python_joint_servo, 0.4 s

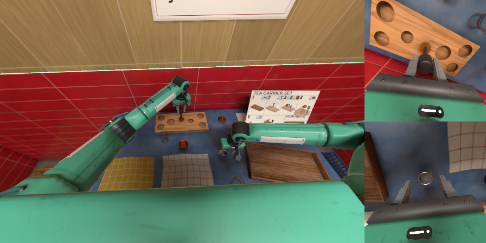R joints 68 60 -105 125 -119 70 -109, 401 -265 96, 0 1 -100, 0 100 1, 66. L joints 57 2 -57 63 46 -98 63, 677 -21 149, 1 0 -100, -27 96 -1, 33. Torso joints 827. Base. Camera 131 -6 750, 60 -2 -80, -4 -100 0
right.servo_j([1.194, 1.045, -1.825, 2.175, -2.082, 1.215, -1.894])
right.gripper.move(0.066)
left.servo_j([0.995, 0.027, -0.990, 1.095, 0.796, -1.710, 1.102])
left.gripper.move(0.033)
torso.move(0.827)
base.move(0.000, 0.000, 0.000)

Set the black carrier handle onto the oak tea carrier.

left.servo_j([0.985, 0.024, -0.994, 1.082, 0.788, -1.693, 1.097])
left.gripper.move(0.023)
